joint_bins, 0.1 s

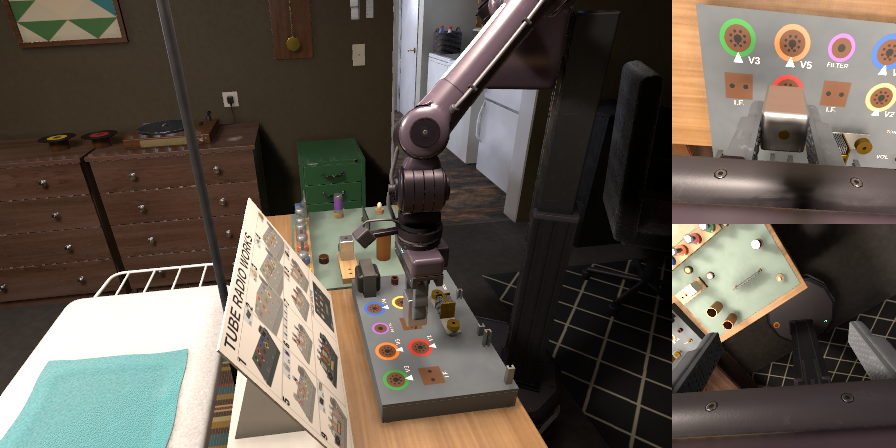R joints 148 -11 -117 70 -79 66 163, 436 88 574, 0 0 -100, 0 -100 0, 110. L joints 47 109 -99 81 -41 20 98, 145 694 151, 0 -1 -100, 47 -88 0, 33. Torso joints 934. Base. Camera 41 1250 595, 35 -81 -46, -93 -38 -5

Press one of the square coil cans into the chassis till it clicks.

128 128 128 128 128 128 128 255 127 122 118 113 137 138 126 0 128 128 128 128
